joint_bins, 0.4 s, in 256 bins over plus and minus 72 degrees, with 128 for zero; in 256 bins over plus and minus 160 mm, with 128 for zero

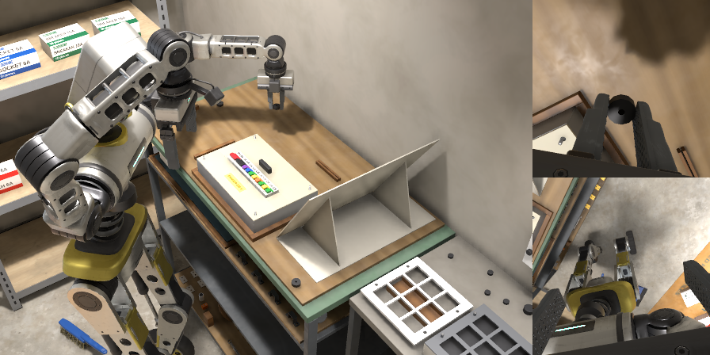R joints 168 28 -122 81 -27 115 -133, 298 -167 533, 0 0 -100, 0 -100 0, 110. L joints 89 92 -87 90 89 -91 92, 348 554 143, 1 1 -100, 100 7 1, 24. Torso joints 469. Base. Camera 664 -1083 1281, -16 74 -66, 98 19 -3

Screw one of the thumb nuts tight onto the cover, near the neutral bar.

128 128 128 127 128 129 128 255 136 141 121 167 128 127 215 0 126 128 128 128
